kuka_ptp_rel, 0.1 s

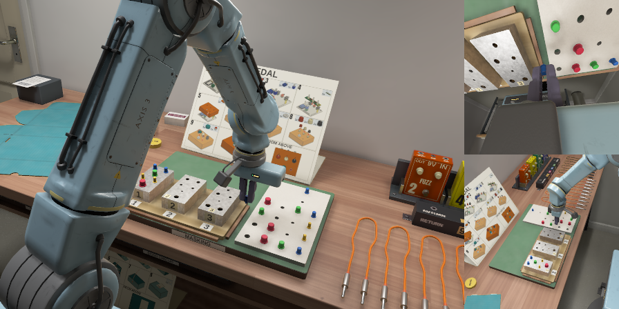R joints 12 25 -1 118 -10 43 -25, 484 -98 955, 1 0 -100, -1 -100 0, 7. Torso joints 520. Base. Camera -200 -325 1441, 82 32 -47, 39 -92 6

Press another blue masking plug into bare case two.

PTP_REL {A1 -2.92, A2 -0.22, A3 0.10, A4 0.41, A5 -0.05, A6 -0.26, A7 3.17}
GRIP(0.0)
